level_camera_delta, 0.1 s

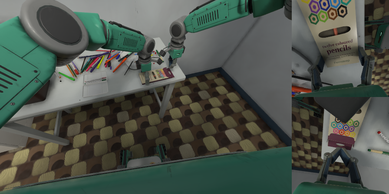R 151 448 506, 1 100 0, -28 0 96, 0. L -6 497 461, 0 100 0, 29 0 -96, 88. Base. Camera 506, 0 84 54, 100 0 0

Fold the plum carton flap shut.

R500500500500500500530 L500501500500500500520 B500500500
